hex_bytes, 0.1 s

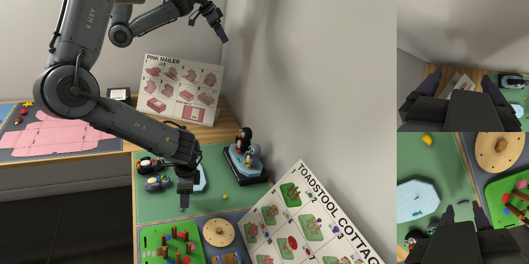R -15 681 561, 0 100 0, 4 0 -100, 45. L 123 334 1204, 55 83 9, 15 0 -99, 94. Base. Camera 1514, 3 59 81, 100 -5 0

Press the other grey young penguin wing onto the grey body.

7FB80180680080080084B800800800800800800000800800800
